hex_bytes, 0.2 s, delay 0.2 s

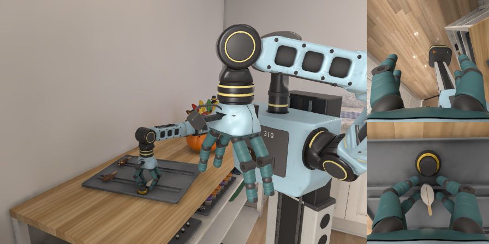R -160 565 1113, 0 100 0, -94 0 35, 31, tips 19 -24 131, 19 24 131, -19 24 131, -19 -24 131. L 85 218 458, 0 100 0, -53 0 85, 112, tips 19 66 131, 19 -66 131, -19 -66 131, -19 66 131. Base. Camera 587, 0 25 97, 100 1 0

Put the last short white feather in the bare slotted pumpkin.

800800800800800800C5B80082D7FD8007BE7FD8007BD8008008477FE800800800800800800000800800800800800800800800800800800800800800800
